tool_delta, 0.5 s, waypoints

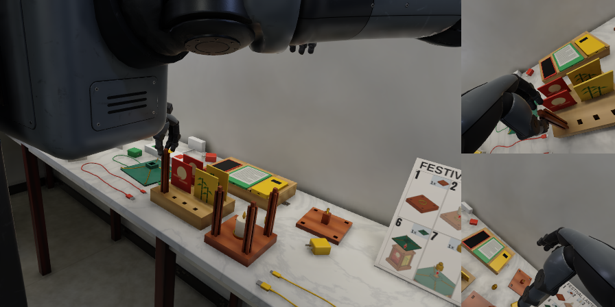R 141 35 810, 0 100 0, 53 0 85, 96, tips 17 -13 122, 29 106 123, 6 107 125, -18 107 121. L -154 352 892, -1 100 0, -42 -1 -91, 30, tips 17 -24 123, 26 -71 124, 6 -70 124, -13 -40 66. Base. Camera 537, 4 36 93, 99 -10 0

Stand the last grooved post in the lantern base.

R500500500 L500501525500500500501t499499500i500500500m500500500r500500499
